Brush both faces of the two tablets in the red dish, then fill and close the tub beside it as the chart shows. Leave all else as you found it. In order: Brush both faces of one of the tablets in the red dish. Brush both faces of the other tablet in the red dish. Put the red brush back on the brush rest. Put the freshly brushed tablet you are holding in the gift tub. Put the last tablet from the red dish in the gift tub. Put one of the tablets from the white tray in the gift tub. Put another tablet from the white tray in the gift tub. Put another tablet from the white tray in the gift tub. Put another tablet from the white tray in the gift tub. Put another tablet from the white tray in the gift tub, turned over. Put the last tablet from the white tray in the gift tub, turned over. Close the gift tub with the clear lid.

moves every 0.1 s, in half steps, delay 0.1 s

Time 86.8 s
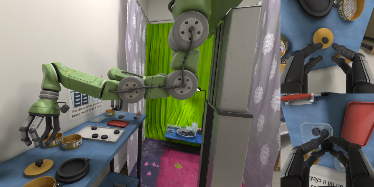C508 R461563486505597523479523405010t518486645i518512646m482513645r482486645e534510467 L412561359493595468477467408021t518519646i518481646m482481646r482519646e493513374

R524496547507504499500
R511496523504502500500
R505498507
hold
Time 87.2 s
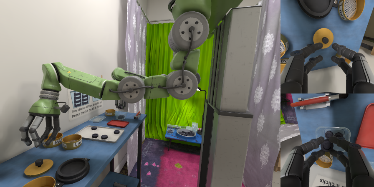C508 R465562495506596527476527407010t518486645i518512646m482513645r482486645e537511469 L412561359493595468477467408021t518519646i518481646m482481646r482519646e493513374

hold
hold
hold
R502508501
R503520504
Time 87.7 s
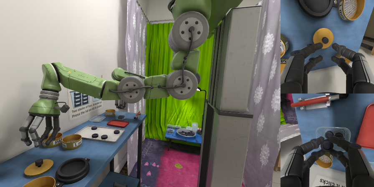C508 R465562495507596527476528407010t518486645i518512646m482513645r482486645e537511469 L412561359493595468477467408021t518519646i518481646m482481646r482519646e493513374

R505536507
R506546510
R504542511
R504534511
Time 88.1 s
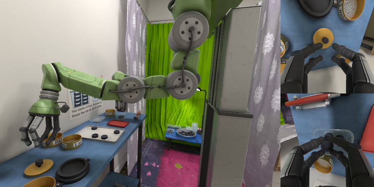C508 R466569496507596527476528407010t518486645i518512646m482513645r482486645e538514469 L412561359493595468477467408021t518519646i518481646m482481646r482519646e493513374

R504522506
R505512503t500502500m500498500r500503500
R502504501t500501500i500499500m500499500r500501500
R502502501t500499500i500501500m500501500r500499500
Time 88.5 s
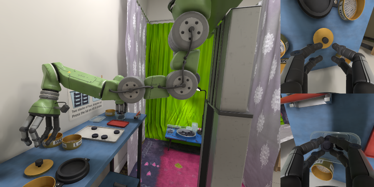C508 R466575498507596527476528407010t518486646i518512646m482513646r482486646e538517470 L412561359493595468477467408021t518519646i518481646m482481646r482519646e493513374

Ri500502500
Rt500498500i500502500m500502500r500498500
Rt500497500i500502500m500502500r500498500
Ri500502500m500502500r500498500
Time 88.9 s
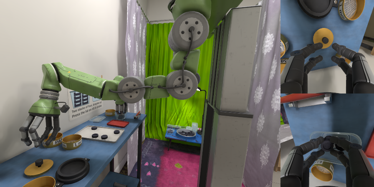C508 R466575498507596527476528407013t518485646i518514646m482515646r482485646e538517470 L412561359493595468477467408021t518519646i518481646m482481646r482519646e493513374

hold
Ri500503500m500502500r500499500
Rt500499500i500503500m500502500r500498500
Rt500499501m500502501
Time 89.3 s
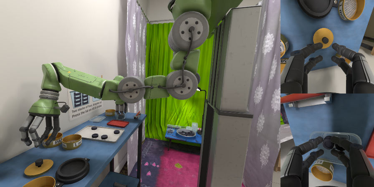C508 R466575498507596527476528407018t518482646i518516646m482517646r482483646e538517470 L412561359493595468477467408021t518519646i518481646m482481646r482519646e493513374

R503496499t500498501m500502501r500498501
R502486496
R500472491i500501500
R496454480500504500500
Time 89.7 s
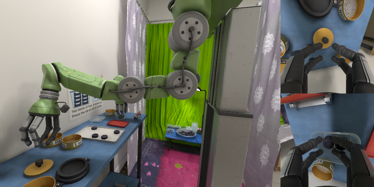C508 R466574498507596527476528407022t518481647i518519646m482519647r482481647e538516470 L412561359493595468477467408021t518519646i518481646m482481646r482519646e493513374

R493444468499510502500t500499500i500502501m500501500r500499500e483480494
R485456444496524505500e476486491
R477476423495538506500i500501500e468488484
R473490409495546506500m500501500e463482480
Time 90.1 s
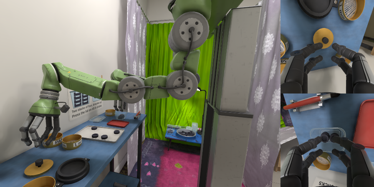C508 R464564490507597525467526409024t518480647i518520647m482520647r482480647e536513468 L412561359493594468477467408021t518519646i518481646m482481646r482519646e493514374

R471496404494550508500
R472500402493550510500
R473500400491550509500
R474498403491552509500
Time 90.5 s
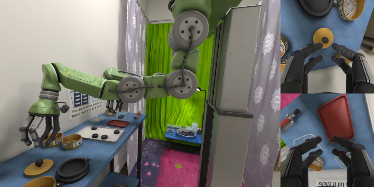C508 R458563469509598519436520426025t518480647i518520646m482520647r482480647e529508463 L412561359493594468477467408021t518519646i518481646m482481646r482519646e493513374

R474498403493552510500
R474498403492550512500e470488470
R472498402492550512500e471500468 Le497500501
R471498404493552510500e469504467 Le497496501
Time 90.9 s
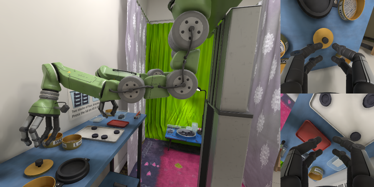C508 R451563447508599510412512455025t518480647i518520646m482520647r482480647e522503457 L412561359493594468477467408021t518519646i518481646m482481646r482519646e493513374

R473500405493552510500
R474506406492550512500
R475512413493546510500
R483516434494534508500
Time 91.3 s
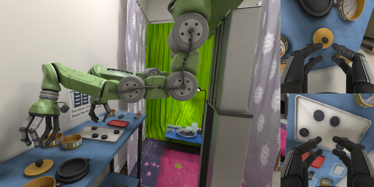C508 R445564425504600504400504491025t518480647i518520646m482520647r482480647e516502449 L412561359493595468477467408021t518519646i518481646m482481646r482519646e493513374

R490516457495522506500
R497510483
R501502498497504501500
hold
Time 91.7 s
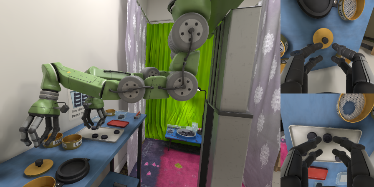C508 R442567415501600501400501509025t518480647i518520646m482520647r482480647e513502444 L412561359493595468477467408021t518519646i518481646m482481646r482519646e494513374

R501498503499500502500
hold
R502500501 Le498488499
R504510502
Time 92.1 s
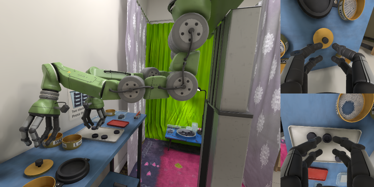C508 R442567415500600500400500510025t518480647i518520646m482520647r482480647e513502444 L412561359493595468477467408021t518519646i518481646m482481646r482519646e493513374

R504522502
R503536504
R501540503501500503500
R503538504
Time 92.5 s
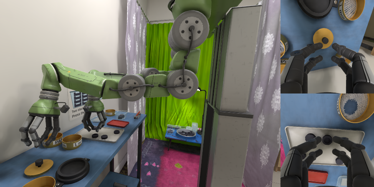C508 R442572415500600500400500510025t518480647i518520646m482520647r482480647e513503444 L412561359493595468477467408021t518519646i518481646m482481646r482519646e494512374

R504530502t500503500i500498500m500497500r500503500
R502518501t500505500i500496500m500495500r500506500
R502512501t500505500m500495500
Rt500505500i500496500m500494500r500506500
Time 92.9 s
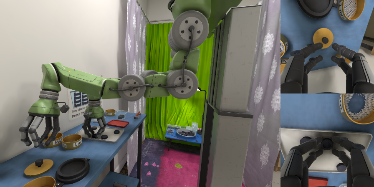C508 R442579415500600501400500510021t518482647i518519646m482518647r482482647e513506444 L412561359493595468477467408021t518519646i518481646m482481646r482519646e494512374

Rt500504500i500496500m500495500r500504500
Ri500496500
Rt500502499i500498499m500497498r500503498
Rt500505498i500494498m500492497r500508497
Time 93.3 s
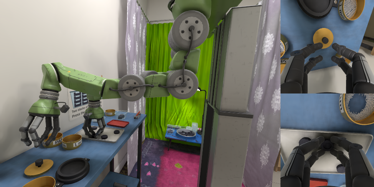C508 R442580415499600501400499510013t519486647i518515647m482514647r482486647e513506444 L412561359493595468477467408021t518519646i518481646m482481646r482519646e494512374

hold
Rm500494498r500506498
Rr500504499
R504496502i500494498m500497499r500503499
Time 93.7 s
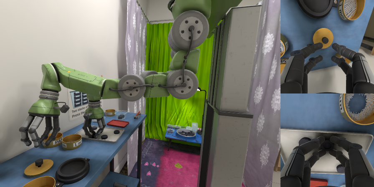C508 R442580415499600501400499510012t519487647i518515646m482512646r482489646e513506444 L412561359493595468477467408021t518519646i518481646m482481646r482519646e494512374

R504486502
R504470502
R505448509498496499500
R508434520499490502500
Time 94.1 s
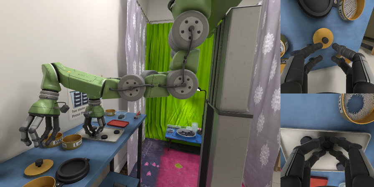C508 R442577415499600500400499510011t519487647i518515646m482512646r482489646e514505444 L412561359493595468477467408021t518519646i518481646m482481646r482519646e494512374

R515438543498478504500
R524454569496466505500
R529474587496456505500
R531490597497450505500
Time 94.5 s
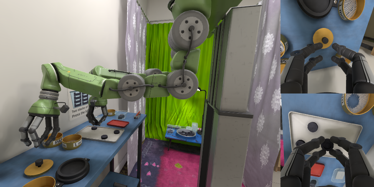C508 R444564424497600498400496494011t519487647i518515646m482512646r482489646e520504450 L412561359493595468477467408021t518519646i518481646m482481646r482519646e494512374

R532498600497450507500
R534500601495450506500
R534500601496448505500
R533502598497448505500
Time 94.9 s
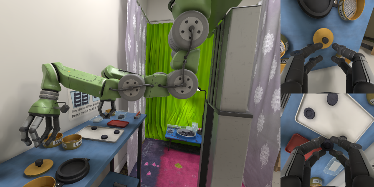C508 R451563445493599492410490458011t519487647i518515646m482512646r482489646e531509461 L412561359493595468477467408021t518519646i518481646m482481646r482519646e494512374

R531502597497450507500
R530500599497450507500
R530498599497450507500
R531500597497450505500
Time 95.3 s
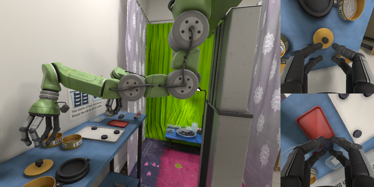C508 R457563466492599486433484428011t519487647i518515646m482512646r482489646e538512468 L412561359493595468477467408021t518519646i518481646m482481646r482519646e494512374

R532498595497450505500
R529496592497452507500
R525496572497462505500
R517494548499474502500
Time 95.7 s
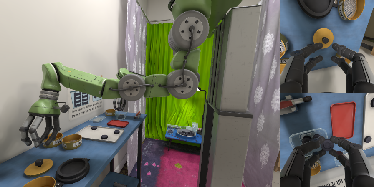C508 R463563487493598479465478409011t519487647i518515646m482512646r482489646e540513475 L412561359493595468477467408021t518519646i518481646m482481646r482519646e494512374

R509496522500488500500
hold
R501500498502500501500
R501498498t499504498i501494497m501497499r501502499
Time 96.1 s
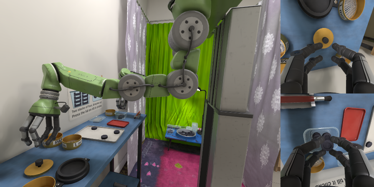C508 R465562494495597477476477406011t519487647i518515646m482512646r482489646e539513477 L412561359493594468477467408021t518519646i518481646m482481646r482519646e494512374

hold
hold
hold
R501500498
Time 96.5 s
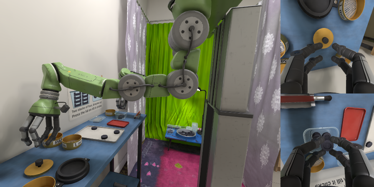C508 R465562493494597478476477406011t519487646i518514645m482512646r482488646e539513477 L412561359493594468477467408021t518519646i518481646m482481646r482519646e494512374

hold
hold
hold
R502508496
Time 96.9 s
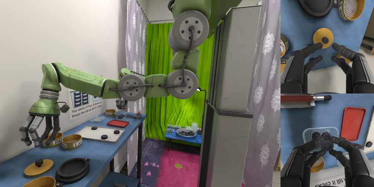C508 R465562493494597478476477406011t519487646i518514645m482512646r482488646e539513477 L412561359493594468477467408021t518519646i518481646m482481646r482519646e494512374

R500518496
R501530494
R500538491
R500536491
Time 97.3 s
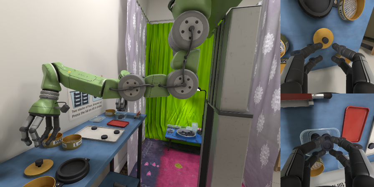C508 R465568492495597478476477406011t519487646i518514645m482512646r482488646e539515477 L412561359493594468477467408021t518519646i518481646m482481646r482519646e494512374

R501528494
R502518496
R502510496t500504499i501496499m501498499r501502499
R501504498t500501500i500499500m500499500r500501500
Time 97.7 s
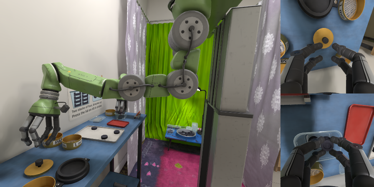C508 R464573491494597478476477406011t519487646i518514645m482512646r482488646e539518476 L412561359493594468477467408021t518519646i518481646m482481646r482519646e494512374

R503502499t500499500i500501500m500501500r500499500
Rt500498500i500501500m500501500
Rt500498500i500502500m500502500r500498500
Rt500497500i500502500m500503500r500497500
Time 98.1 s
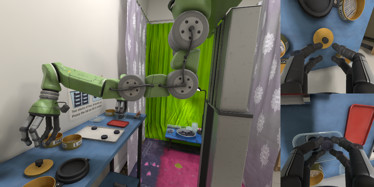C508 R464574491494597478476477406015t519485647i518516646m482513647r482487646e540519476 L412561359493595468477467408021t518519646i518481646m482481646r482519646e494512374

Rt500496500i500504500m500504500r500496500
hold
Ri500502500m500504500r500496500
hold
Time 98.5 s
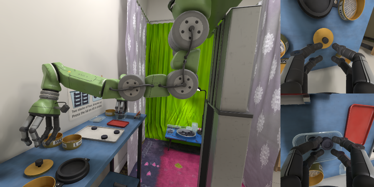C508 R464574491494597478476477406022t519481647i518519646m482517647r482483646e540519476 L412561359493594468477467408021t518519646i518481646m482481646r482519646e494512374

hold
R501484503i500500501
R503470504r500499500
R506456496
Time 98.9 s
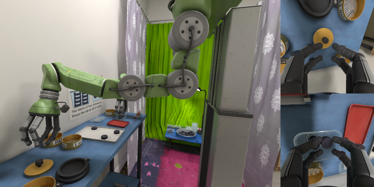C508 R464572491494597478476477406023t519481647i518520646m482519647r482481646e539518476 L412561359493594468477467408021t518519646i518481646m482481646r482519646e494512374

R507450481503500499500t499497500i500502500m500503500r500497500
R505462447506500496500e507490481
R504482413508500497500e510508469 Le497500501
R504494395510500498500t500499500e514508467
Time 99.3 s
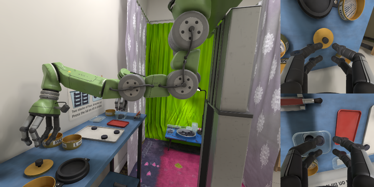C508 R465564483495598481475481405027t518478647i518521647m482521647r482479646e541514474 L412561359493594468477467408021t518519646i518481646m482481646r482519646e494512374

R504498391511500496500e508508469 Le497496501
R504500391509500495500
R506500392508500497500
R506498392508500497500
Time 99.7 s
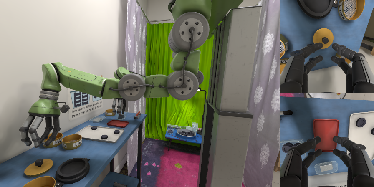C508 R466563460497599490475489404028t518478647i518522647m482522647r482478646e543516467 L412561359493595468477467408021t518519646i518481646m482481646r482519646e494511374

R506500392508500497500
R504506395508500497500
R503512402508500497500
R502516426505500498500
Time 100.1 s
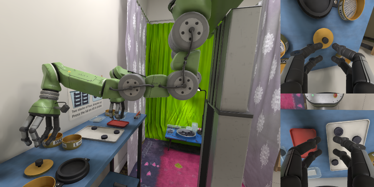C508 R467564437500600497475497403028t518478647i518522647m482522647r482478646e541514460 L412561359493594468477467408021t518519646i518481646m482481646r482519646e494511374

R503516453503500499500
R503510479
hold
R504498502
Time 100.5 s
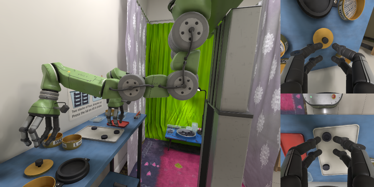C508 R467567428501600500475500403028t518478647i518522647m482522647r482478646e538514455 L412561359493595468477467408021t518519646i518481646m482481646r482519646e494511374

hold
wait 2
R501498503
hold
hold
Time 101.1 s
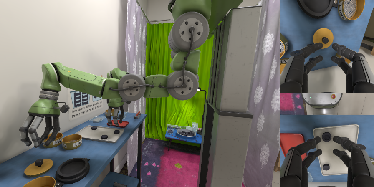C508 R467567428500600500475500403028t518478647i518522647m482522647r482478646e538514455 L412561359493595468477467408021t518519646i518481646m482481646r482519646e494511374

hold
R504510502502498501500t500502499i500497499m500497499r500502499e502496501 Le500488500
R506522501502494501500t500505498i500493498m500493498r500507498e504504502 Le500486500
R508536502500490500500t500501500i500498500m500498500r500501500
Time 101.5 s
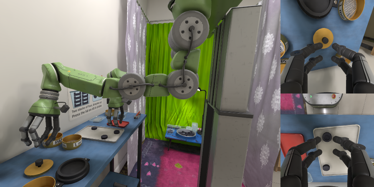C508 R467568428500600500476501403026t518479646i518521646m482521646r482479646e539514456 L412561359493595468477467408021t518519646i518481646m482481646r482519646e494510374

R508544502499490502500t500504499i500495499m500495499r500505499
R504538502499494502500t500499501i500503501m500503501r500498501
R504530502t500501501i500499501m500499501r500500501
R504520502t500503501i500497501m500497501r500502501
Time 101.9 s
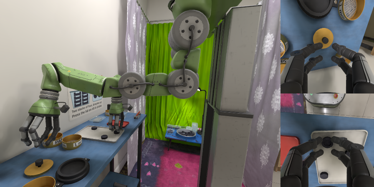C508 R468577428500600500481500402020t518481646i518518646m482518646r482482646e540518456 L412561359493595468477467408021t518519646i518481646m482481646r482519646e494510374

R503512499
R502504501t500505500i500495500m500495500r500504500
Rt500504500i500496500m500496500r500504500
R502500501t500501499i500497499m500498499r500502499
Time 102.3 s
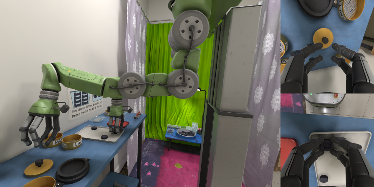C508 R468579428500600500481500402013t518485647i518514647m482515647r482484646e540519456 L412561359493595468477467408021t518519646i518481646m482481646r482519646e494510374

Rt500504498i500493497m500493497r500506498
hold
Ri500495498m500495498
hold
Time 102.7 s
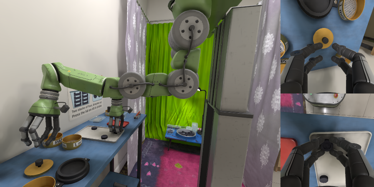C508 R468580428500600500481500402010t518486646i518512646m482513646r482486646e540519456 L412561359493595468477467408021t518519646i518481646m482481646r482519646e494510374

hold
R504486502 L507500519501508498500t500507500i500493500m500494500r500506500
R504470502 L514502540504518497500m500493500r500507500
R503448508 L523502567505528494500
R502436519503500499500 L528504589509538491500i500497500
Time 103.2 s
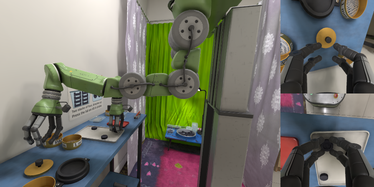C508 R468577428500600500481500402010t518486646i518512646m482513646r482486646e540518456 L413562363492595470471469410030t518523646i518477647m482477646r482523646e495510375

R501440545 L531506602510544489500
R498452568505502498500e501490516 L531506602510546489500e509498513
R499472584507502499500 L531502602510546489500
R499488595507502499500 L530500603511544490500
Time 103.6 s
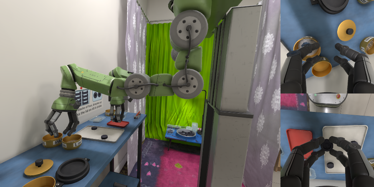C508 R468564437500600502481502402010t518486646i518512646m482513646r482486646e541514458 L419563384491597479442477422035t518525646i518474647m482474646r482526646e500511380

R499498599508502497500 L530500603511544490500
R499498599508504497500 L531498602510546489500
R499500599507504499500 L531498602510546489500
R499500599507502499500 L529500601511544490500
